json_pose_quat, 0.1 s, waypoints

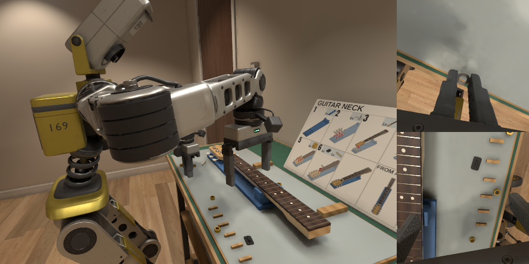R 338 -389 163, -1 0 -100, -98 -19 1, 110. L 299 -71 45, 0 0 -100, 13 -99 1, 15. Base. Camera 39 -797 402, 38 89 -26, 91 -41 -8
{"right": {"position": [0.338, -0.389, 0.163], "rotation": [0.004, 0.770, -0.638, -0.002], "gripper": 0.110}, "left": {"position": [0.299, -0.071, 0.045], "rotation": [0.003, 0.998, 0.064, 0.001], "gripper": 0.015}, "base": [0.000, 0.000, 0.000]}

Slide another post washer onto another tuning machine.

{"right": {"position": [0.338, -0.389, 0.164], "rotation": [0.004, 0.769, -0.640, -0.001]}, "left": {"position": [0.311, -0.066, 0.084], "rotation": [-0.001, 0.998, 0.065, -0.004], "gripper": 0.000}}
